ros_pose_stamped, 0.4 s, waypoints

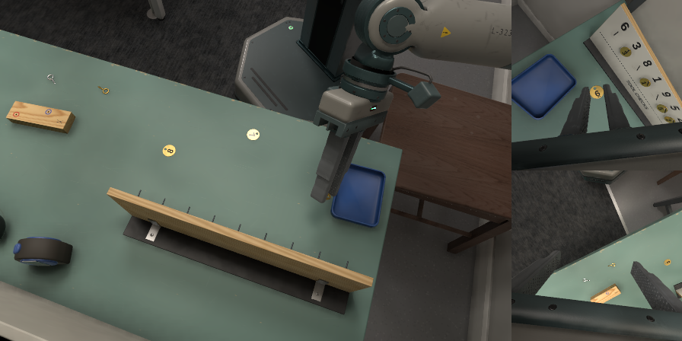R 641 49 220, 0 0 -100, 0 100 0, 128. L 518 574 84, 50 36 -79, 84 1 54, 24. Camera 724 662 620, -23 -31 -92, -82 58 1
right_pose: {position: {x: 0.6414, y: 0.0492, z: 0.2201}, orientation: {x: 0.000, y: 1.000, z: -0.001, w: 0.001}}
right_gripper: {position: 0.1280}
left_pose: {position: {x: 0.5183, y: 0.5738, z: 0.0841}, orientation: {x: 0.625, y: 0.709, z: 0.318, w: 0.070}}
left_gripper: {position: 0.0244}

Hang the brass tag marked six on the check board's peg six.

right_pose: {position: {x: 0.6415, y: 0.0492, z: 0.2201}, orientation: {x: 0.000, y: 1.000, z: 0.000, w: 0.001}}
left_pose: {position: {x: 0.5282, y: 0.6282, z: 0.0932}, orientation: {x: 0.791, y: 0.407, z: 0.452, w: -0.070}}
left_gripper: {position: 0.0224}
